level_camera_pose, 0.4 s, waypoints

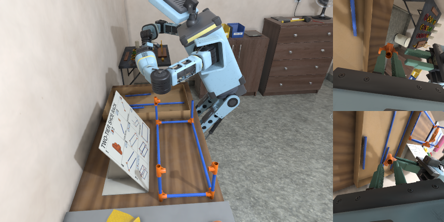R -154 537 1436, 2 70 -71, 53 -61 -59, 23. L -156 556 1367, -3 72 70, -3 -70 72, 15. Base. Camera 770, -2 55 83, 100 3 0
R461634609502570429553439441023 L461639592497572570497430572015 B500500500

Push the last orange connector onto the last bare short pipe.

R463640602500570429554440441023 L461639592497571570498430571000
